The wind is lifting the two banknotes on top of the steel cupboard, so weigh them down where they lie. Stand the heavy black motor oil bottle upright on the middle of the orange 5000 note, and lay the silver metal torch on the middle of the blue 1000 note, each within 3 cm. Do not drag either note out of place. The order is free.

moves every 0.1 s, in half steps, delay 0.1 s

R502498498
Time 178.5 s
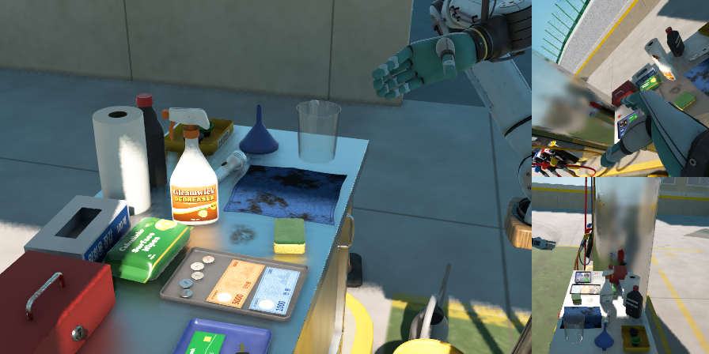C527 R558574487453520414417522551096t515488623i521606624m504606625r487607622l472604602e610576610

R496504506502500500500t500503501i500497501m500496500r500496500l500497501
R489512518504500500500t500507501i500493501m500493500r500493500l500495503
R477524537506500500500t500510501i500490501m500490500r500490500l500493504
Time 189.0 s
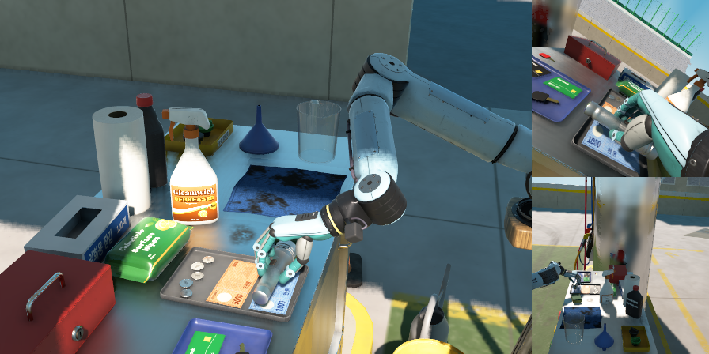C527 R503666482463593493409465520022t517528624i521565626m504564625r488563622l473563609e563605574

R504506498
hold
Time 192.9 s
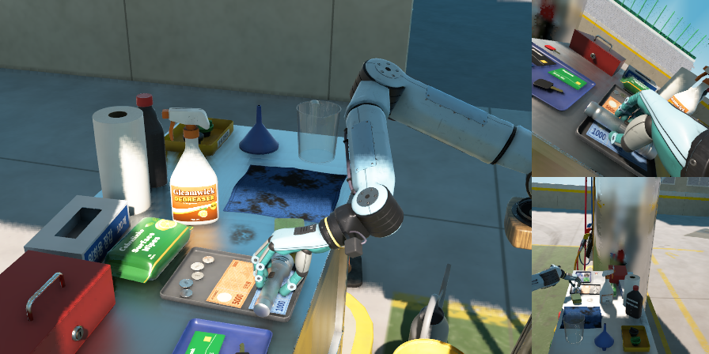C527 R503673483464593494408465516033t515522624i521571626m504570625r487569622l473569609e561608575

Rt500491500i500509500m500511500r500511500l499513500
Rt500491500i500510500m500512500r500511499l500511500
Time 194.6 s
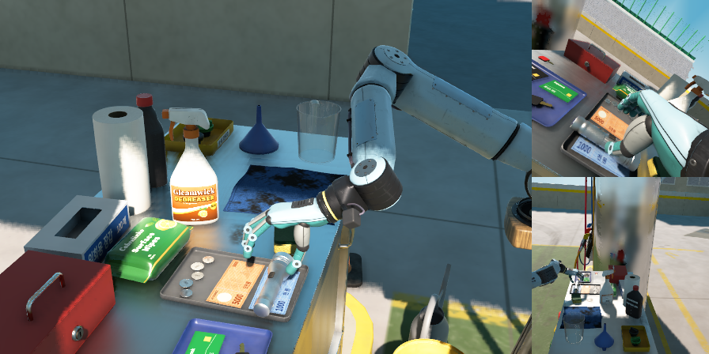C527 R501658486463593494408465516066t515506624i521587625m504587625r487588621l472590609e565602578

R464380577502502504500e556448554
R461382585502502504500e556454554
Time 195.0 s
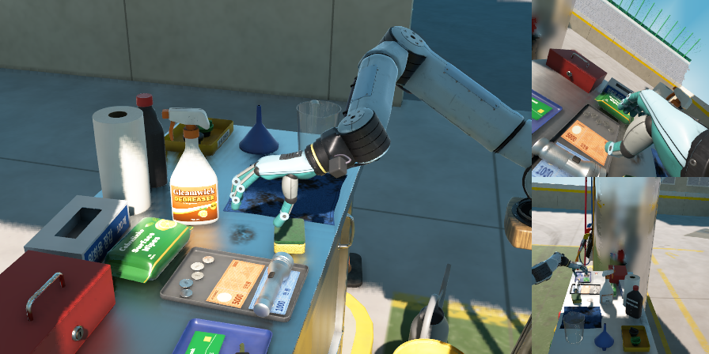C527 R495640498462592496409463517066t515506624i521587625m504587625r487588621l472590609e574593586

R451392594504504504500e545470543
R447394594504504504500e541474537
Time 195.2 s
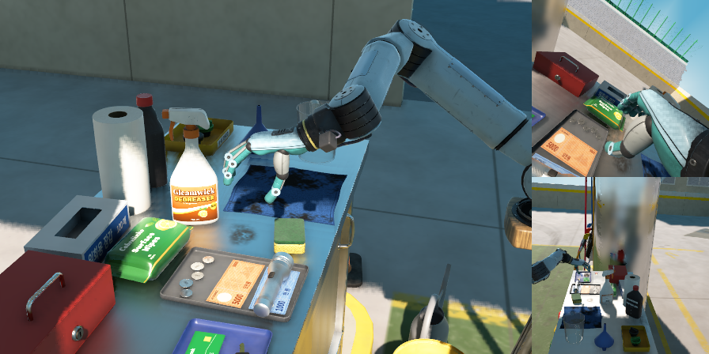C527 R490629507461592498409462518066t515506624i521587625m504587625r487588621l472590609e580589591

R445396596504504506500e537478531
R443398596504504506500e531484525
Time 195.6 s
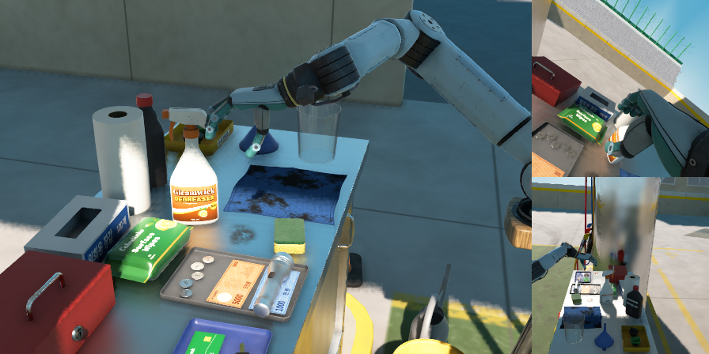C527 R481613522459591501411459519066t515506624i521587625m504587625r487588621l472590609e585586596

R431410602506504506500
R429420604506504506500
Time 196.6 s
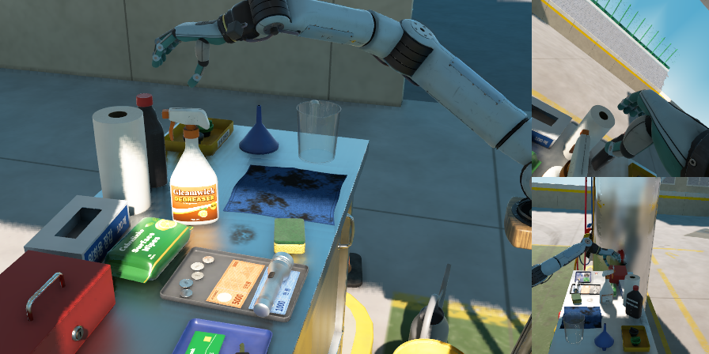C527 R451596565454588509414453521066t515506624i521587625m504587625r487588621l472590609e581592598

R428538624504504506500
R432546618504504504500
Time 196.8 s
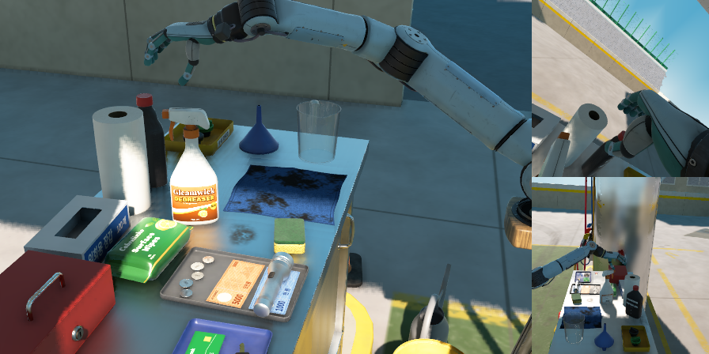C527 R445599575453588510415452521066t515506624i521587625m504587625r487588621l472590609e579596598

R438548614
R445548604
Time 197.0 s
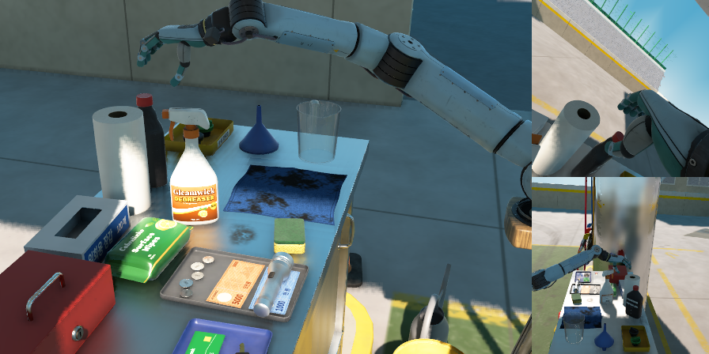C527 R439603585453587511415451521066t515506624i521587625m504587625r487588621l472590609e577600598

R453546592502502502500
R460544575
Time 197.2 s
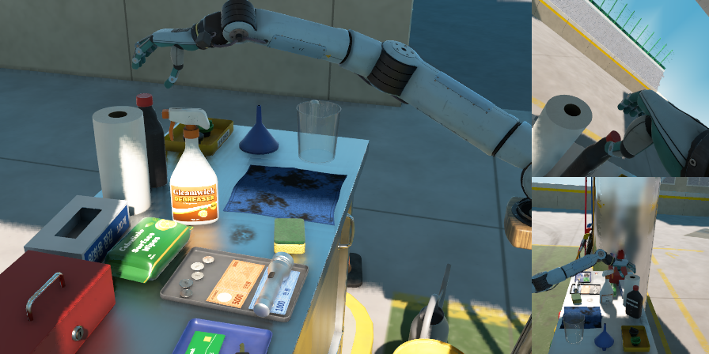C527 R433608595452587512416451522066t515506624i521587625m504587625r487588621l472590609e572606597

R468538563
R476534547
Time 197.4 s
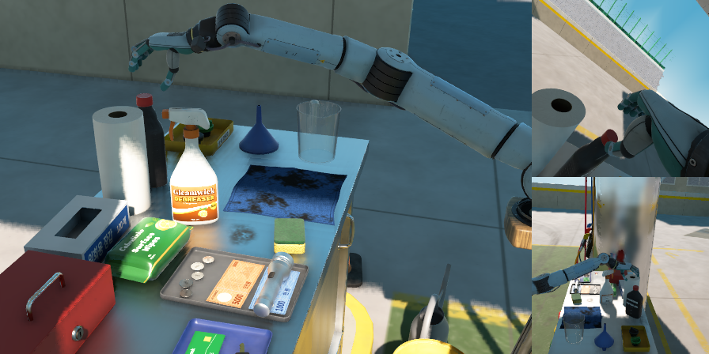C527 R431610599452587512416451522066t515506624i521587625m504587625r487588621l472590609e571608596

R485526533
hold
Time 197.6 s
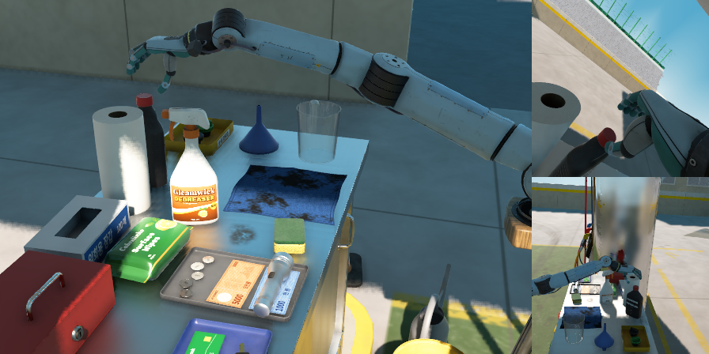C527 R429613603452587512416451522066t515506624i521587625m504587625r487588621l472590609e569610595

R496506508
hold
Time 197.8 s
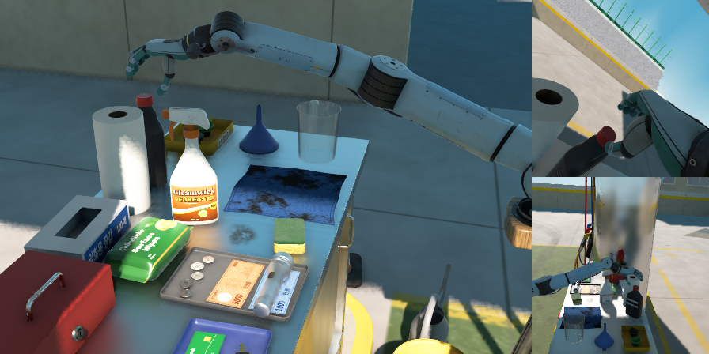C527 R428615605452587512416450522066t515506624i521587625m504587625r487588621l472590609e568612595

hold
hold
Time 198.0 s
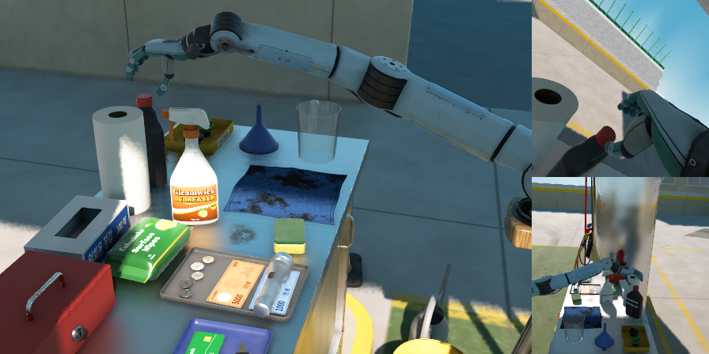C527 R428615605452587512416450522066t515506624i521587625m504587625r487588621l472590609e568612594

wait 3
R504496496
hold
hold
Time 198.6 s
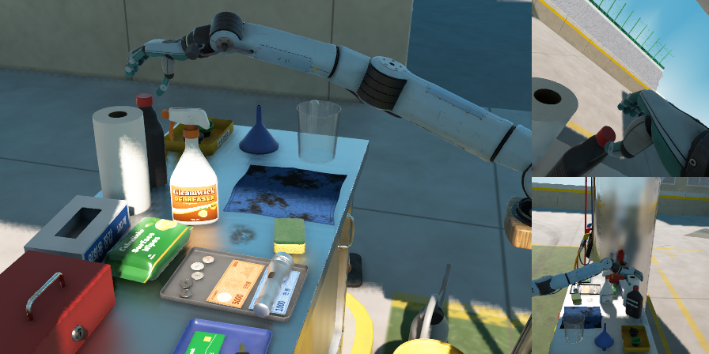C527 R428615605452587512416450522066t515506624i521587625m504587625r487588621l472590609e568612594

hold
hold
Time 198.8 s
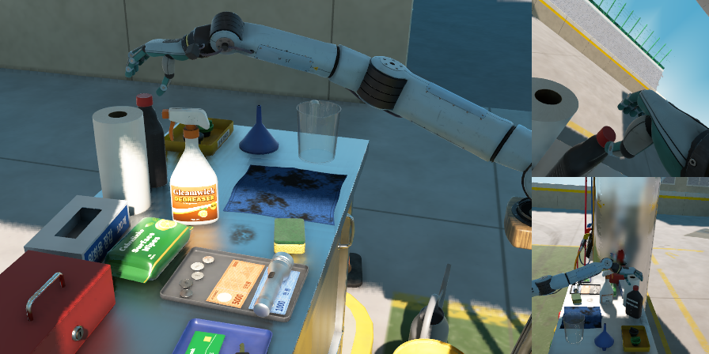C527 R428615605452587512416450522066t515506624i521587625m504587625r487588621l472590609e568612594

R498508498t500502500i500499500m500499500r500499500l500499500
R494518500t500503500r500497500l500497500
R492536502t500511500i500495500m500497500
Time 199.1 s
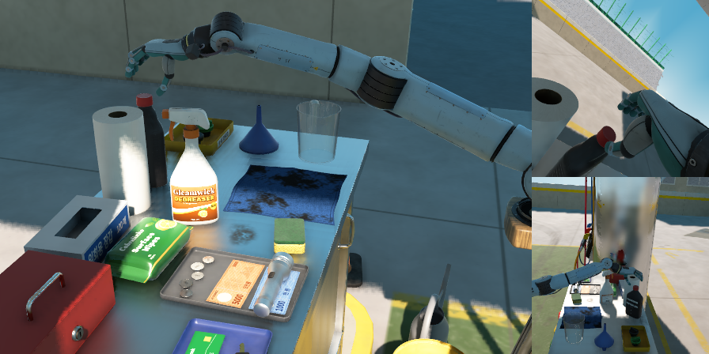C527 R428615605452587512416450522066t515507624i521587625m504587625r487588621l472589609e568612594

R492546502t500502500i500499500m500499500r500499500e498530514
R496550502t500505500i500497500m500498500r500499500e501530520
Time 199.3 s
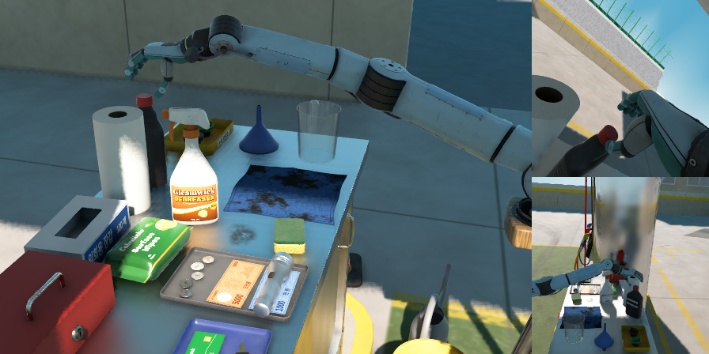C527 R427617605452587512416450522061t515510624i521586625m504586625r487586621l472587609e567613594

R498546500t500496500i499500500
R500536498i500499500
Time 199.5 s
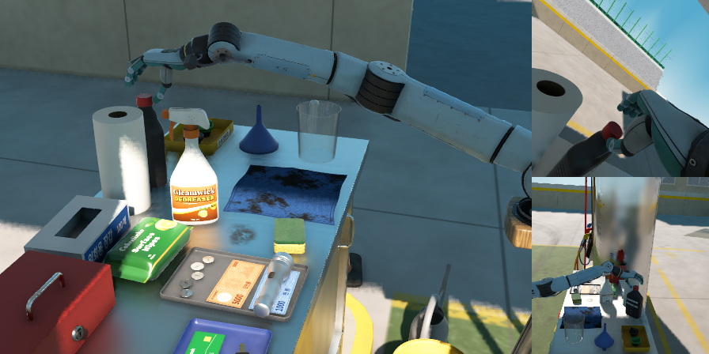C527 R426623605452587512416450522057t515513624i521584625m504585625r487585621l472587609e567617596

R500528498i500501500
R500516498
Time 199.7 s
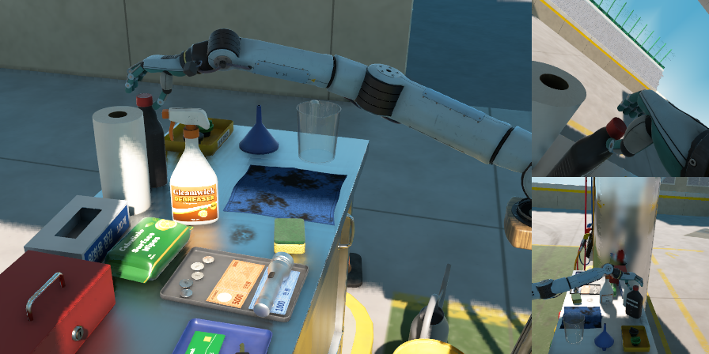C527 R426626605452587512416450522059t515510624i521584625m504584625r487585621l472587609e568618597

hold
hold
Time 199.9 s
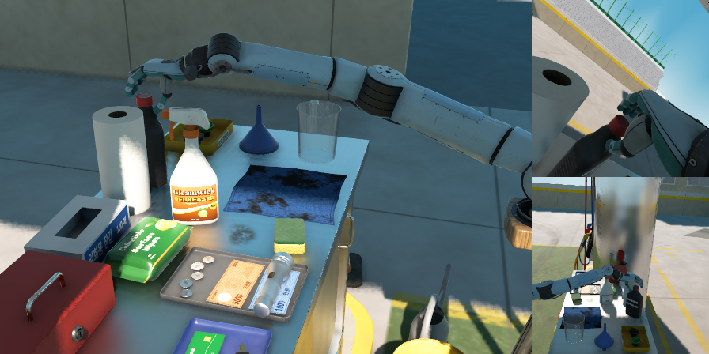C527 R426627605452587512416450522060t515510624i521584625m504584625r487585622l472587609e568618598

hold
Rt500502500i500498500m500498500r500498500l500498500
Rt500506500i500495500m500495500r500495500l500494500
Rt500509500i500492500m500492500r500492500l500491500
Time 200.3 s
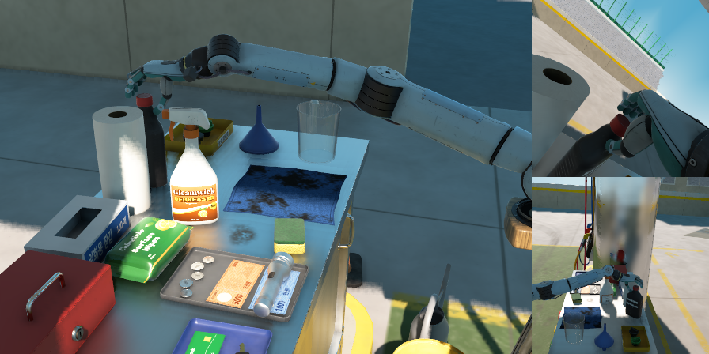C527 R426628605452587512416450522059t515510624i521584625m504583625r487584622l472585609e568619598

Rt500512500i500490500m500490500r500490500l500490500
R502498500t500512500i500489500m500489500r500489500l500489500
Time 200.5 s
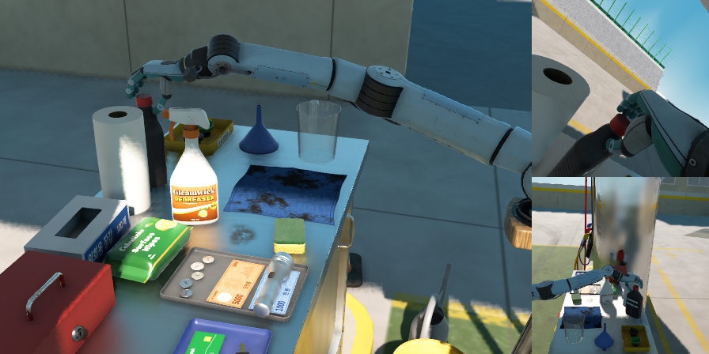C527 R426628605452587512416450522050t515514624i521578625m504578625r487579622l472579609e568619598

Rt500511500r500489500l500489500
Rt500511500i500502500m500502500r500489500l500489500
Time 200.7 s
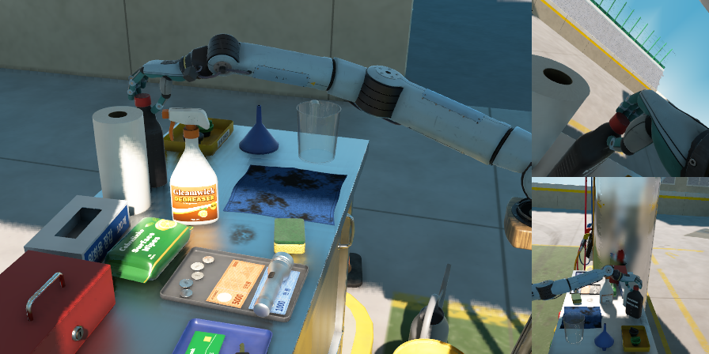C527 R426627605452587512416451522043t515516625i521575626m504574626r487573622l473574609e568619598

Rt500512499m500503499r500495500l500495500
Rt500505499i500494499m500496499r500499500l500501500
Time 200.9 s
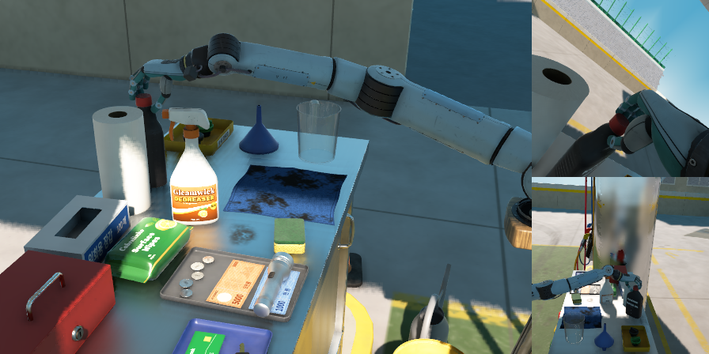C527 R426627605452587512416451522041t515518625i521574626m504574626r487566622l472567609e568618598

Rt501514496i499483497m500488497l500503500
Rt503530490i499477495m501486497
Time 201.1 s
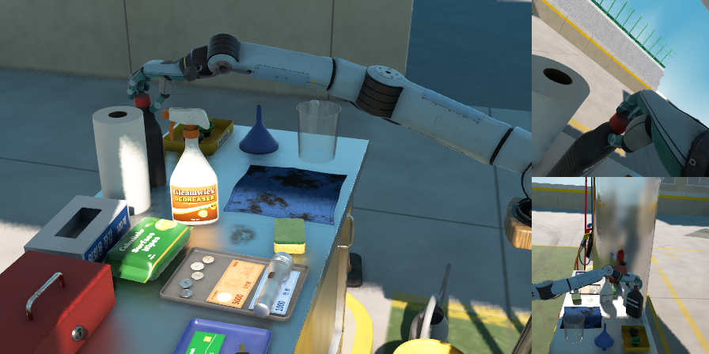C527 R426627605452587512416451522042t515520625i521577626m504577626r487565622l473566609e568619598

Rt505543483i499476493m501486496
hold
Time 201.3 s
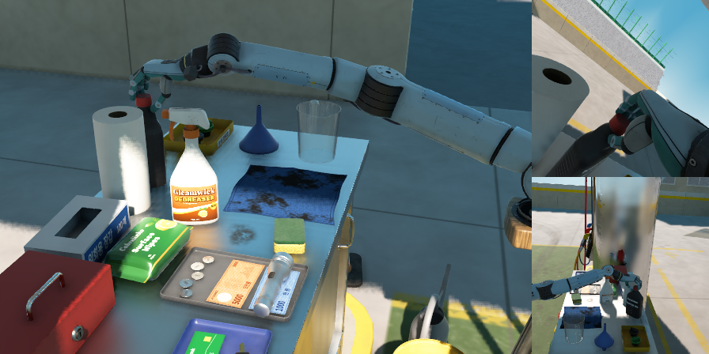C527 R426627605453587512416451522038t515520624i521572626m503573626r487565622l473568609e568618597

Ri499475493m501485495r500499500l500499500
R500498498t505538485i499475492
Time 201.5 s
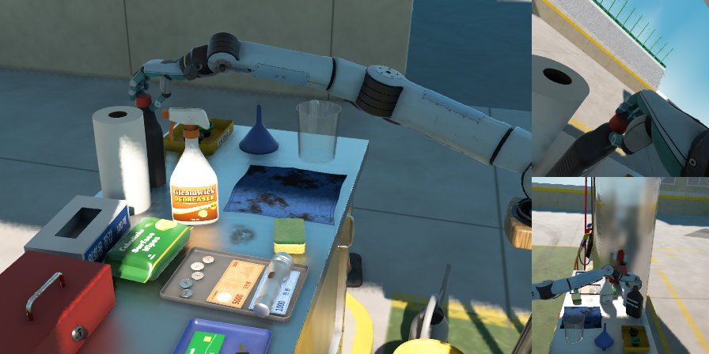C527 R426627605453588512415452522034t515524623i521573626m503573626r487565622l473568609e567618597

R500486498m501484494
R502472498i498474492
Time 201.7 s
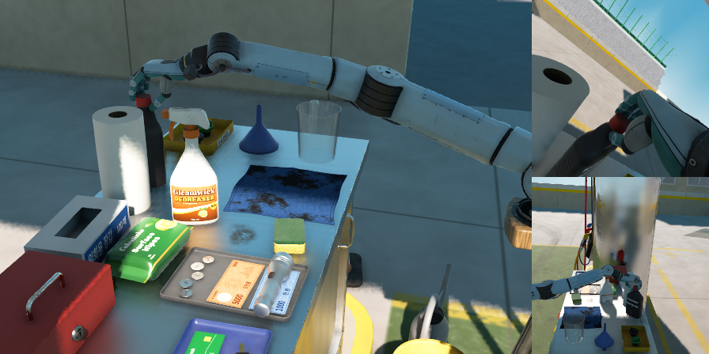C527 R426627605453588512415452522034t515524623i522573626m503573626r487565622l473567609e567618597

R510450498
R524428495
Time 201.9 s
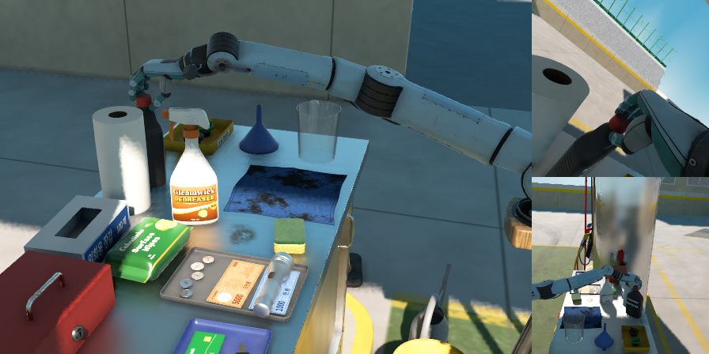C527 R426627605454588512415452522033t515523624i522571626m503572626r487564622l473567609e567618596

R552414492502502504500t504540484i499478493m501487496
R578412489500504502500
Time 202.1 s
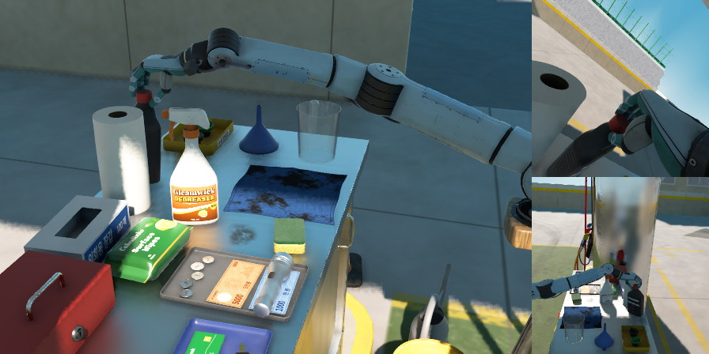C527 R427623605453587512416451522033t516523624i521570625m503571625r487564622l473567609e568616597

R606420485500508502500e587434581
R627432476500512500500
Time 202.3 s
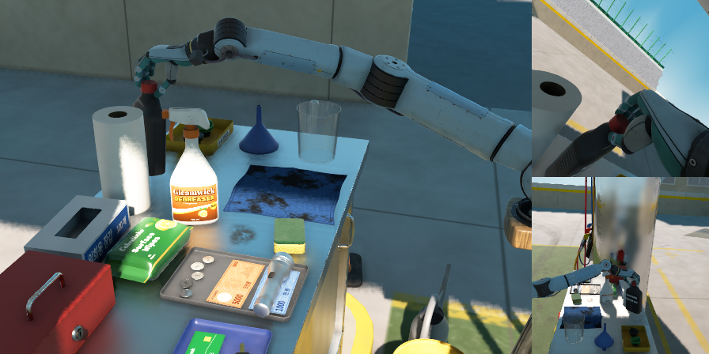C527 R431617605452587513416450522033t516523624i522570625m503571625r487564622l473567609e572612601

R641448467498514498500
R647460459498516498500
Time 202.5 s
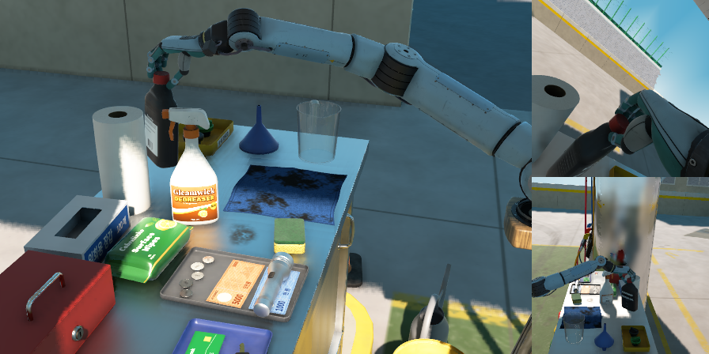C527 R440611604452587514417450525033t516523624i522570625m503571625r487564622l473567609e580606608

R646470451498518496500e604430549
R644480443498520496500e595434533
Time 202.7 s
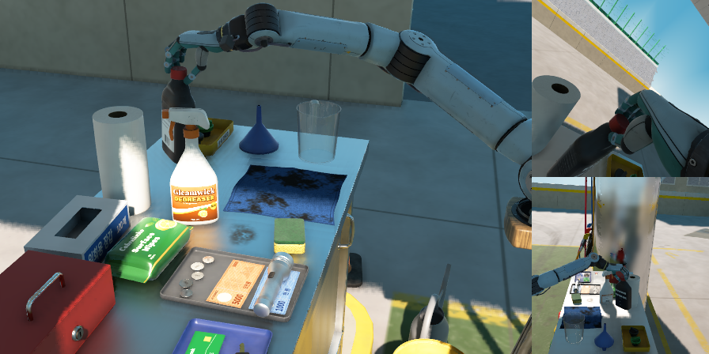C527 R451608601453587516418451529033t516523624i522570625m503571625r487564622l473567609e589600614

R640484433498520496500e583436517
R636488422498522496500e570434502
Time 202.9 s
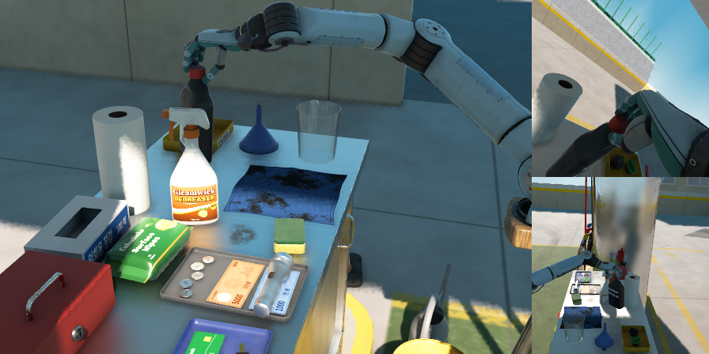C527 R465607596455588518419452534033t516523624i522570625m503571626r487564622l473567609e600592618

R623490406498522496500
R611492392498524496500
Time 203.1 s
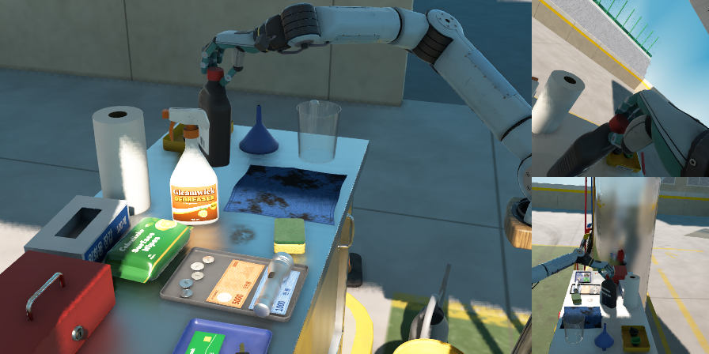C527 R473607592456588519421452538033t515523624i522570625m503571625r487564622l473567609e603590618

R592492377498524496500
R576492365498524496500e482444429
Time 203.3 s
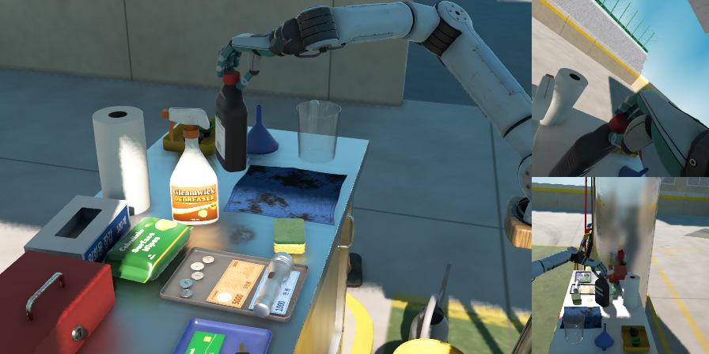C527 R484607582459588522423453544033t515523624i522570625m503571625r487564622l473567609e607582614

R555492354498524496500e457454411
R537492349498524496500e439462398
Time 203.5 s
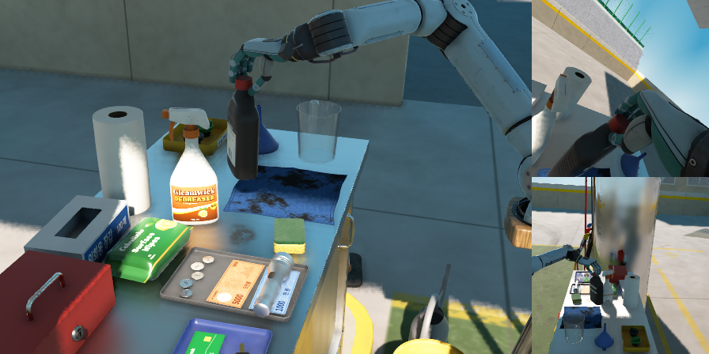C527 R490607572461589524426454549033t515523624i522570625m503571626r487564622l473567609e605578608

R521490345498524496500e426470382
R507488344498524496500e418480371
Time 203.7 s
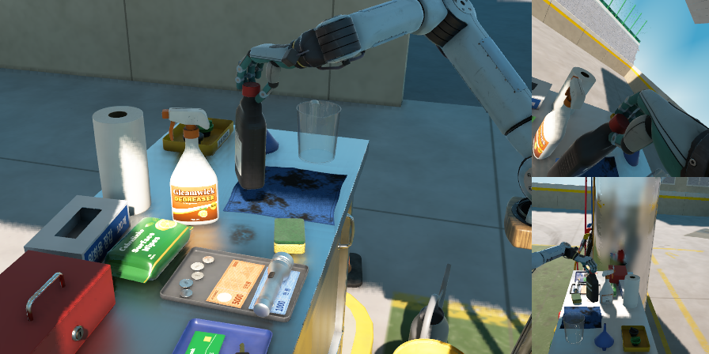C527 R492607564463589525428455553033t515523624i522570625m503571626r487564622l473567609e602577604

R497488342498522496500e413492363
R489490342498522496500e421490350
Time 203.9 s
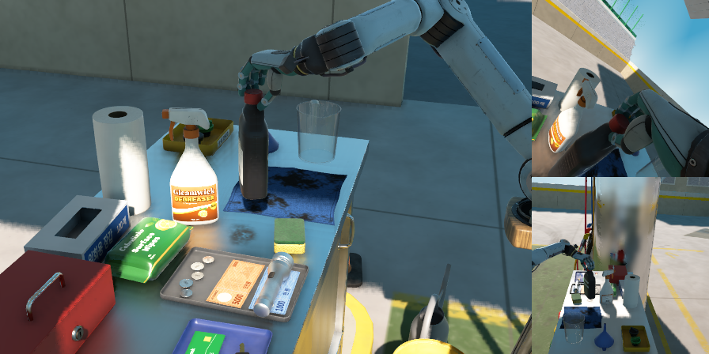C527 R493607549467590528432457559033t515523624i522570625m503571626r487564622l473567609e592575589

R483492342498520496500e433490338
R479496345500520496500e448486328
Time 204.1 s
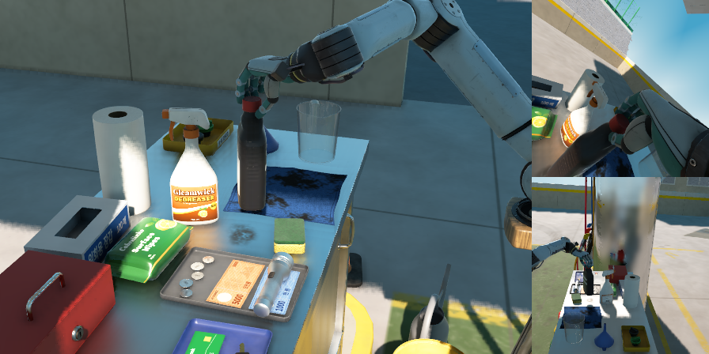C527 R492607540469591529435458563033t515523624i522570625m503571626r487564622l473567609e589574584

R477500351500518498500e460492325
R475504355500516498500e466502329
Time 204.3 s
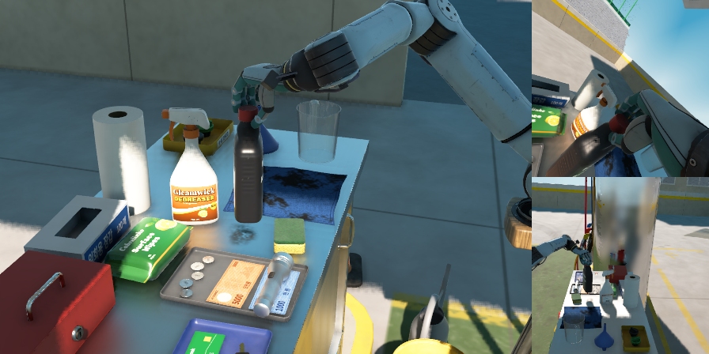C527 R490607528471591530438459566033t515523624i522570625m503571626r487564622l473567609e584574571

R478510367498512500500e469516347
R480518379498510500500e474526363
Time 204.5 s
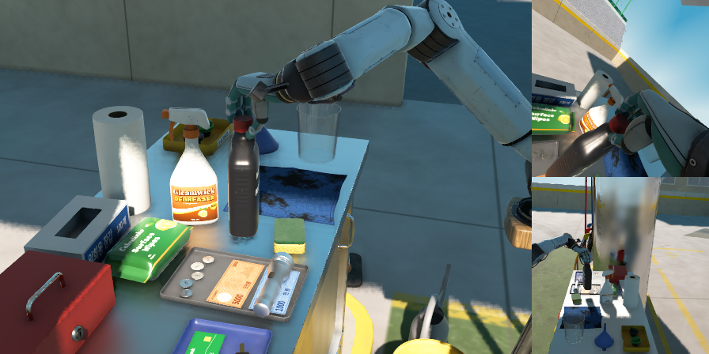C527 R488608516474591531441459569033t515523624i522570625m503571626r487564622l473567609e581573557

R485528398e478528387
R487536416e479530413
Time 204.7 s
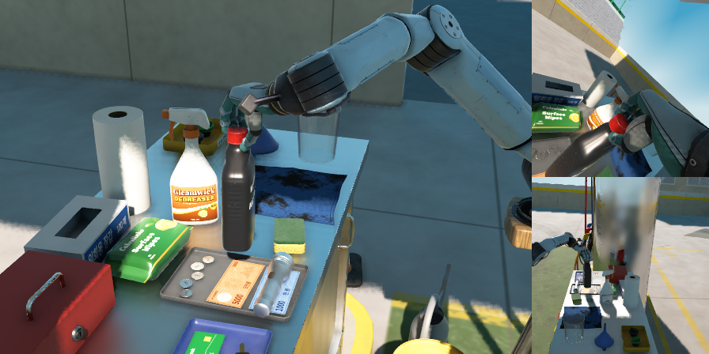C527 R486610506475592531443460571033t515523624i522570625m503572626r487564622l473567609e579575545

R492540438e482528441
R497544458
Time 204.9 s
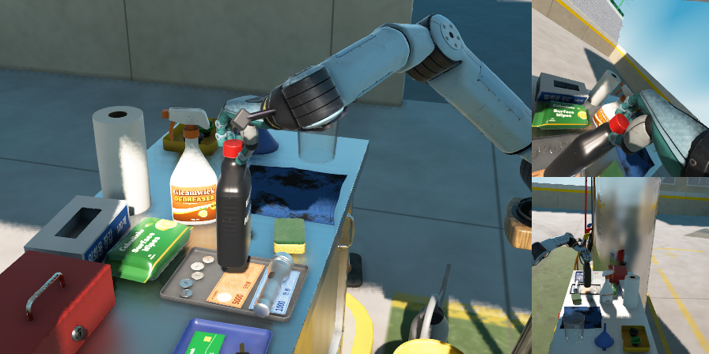C527 R485613499475592532444460572033t515523624i522570625m503572626r487564622l473567609e577578538

R501540476
R504532488t504539485m501486495
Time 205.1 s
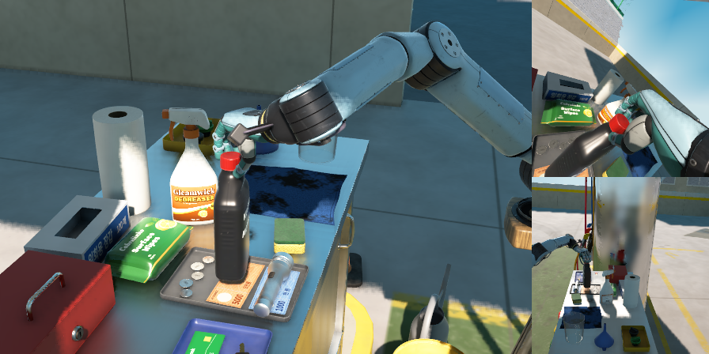C527 R484618494475592532444460572033t515523624i522570625m503572626r487564622l473567609e575581533

R504518494
hold
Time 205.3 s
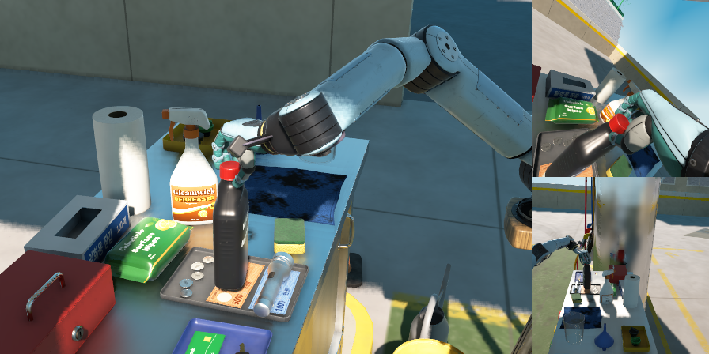C527 R484621493475592532444460572033t515523624i522570625m503572626r487564622l473567609e575581533

hold
hold
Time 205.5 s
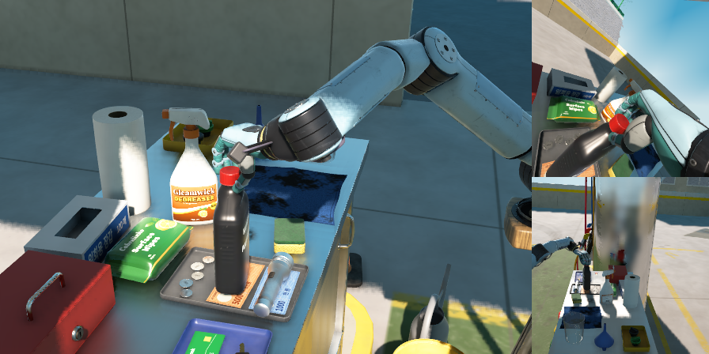C527 R484622493475592532444460572033t515523624i522570625m503571626r487564622l473567609e574582533

hold
hold
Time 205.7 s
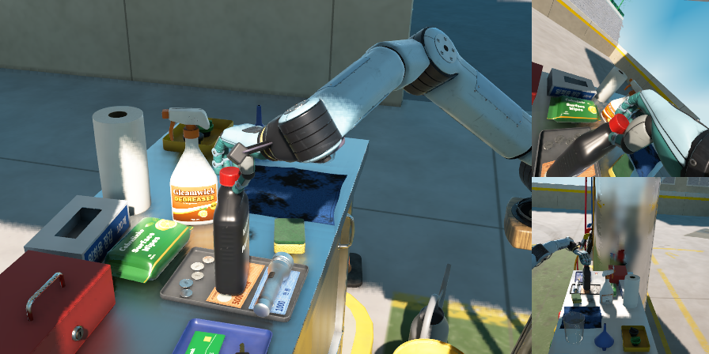C527 R484622493475592532444460572033t515523624i522570625m503571626r487564622l473567609e574582533

hold
R506492502
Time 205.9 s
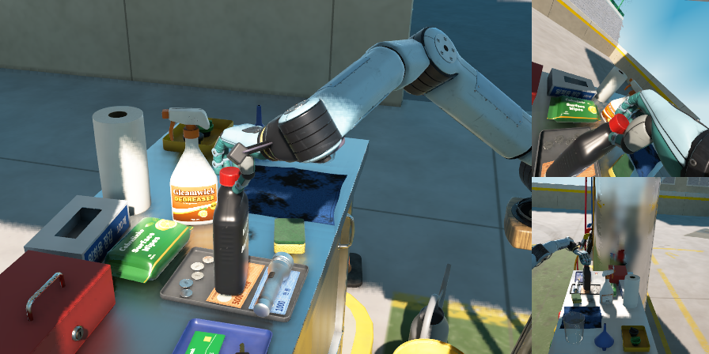C527 R484622493475592532444460572033t515523624i522570625m503571626r487564622l473567609e574582533

hold
hold
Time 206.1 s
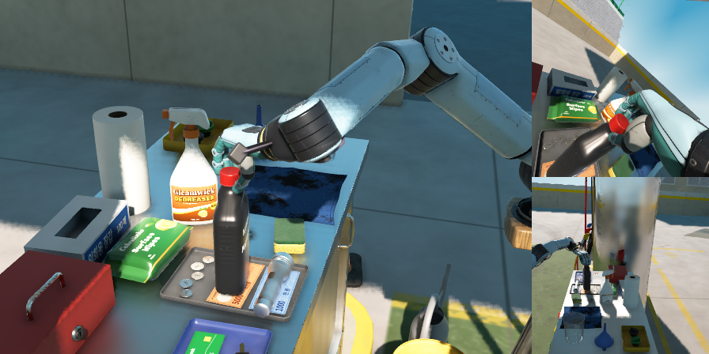C527 R484622493475592532444460572033t515523624i522570625m503571626r487564622l473567609e574582533

hold
hold
